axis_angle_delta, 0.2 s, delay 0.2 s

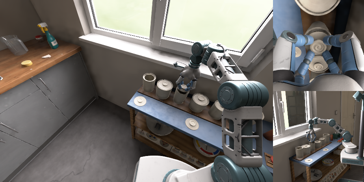R 596 -14 923, -1 1 -100, 48 -88 -1, 37, tips 0 -29 156, 28 0 156, 0 27 155, -28 0 156. Base. Camera 17 180 1443, 66 15 -74, 22 -97 0

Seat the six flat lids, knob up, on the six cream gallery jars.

position: -0.1 0.2 0.1; rotation: -0.55 -0.83 0.03 0.8; gripper: 2.2; thumb: 0.0 0.6 -0.2; index: -1.2 0.0 -0.5; middle: 0.0 -1.1 -0.5; ring: 1.1 0.0 -0.5
base: 0.0 0.0 0.0
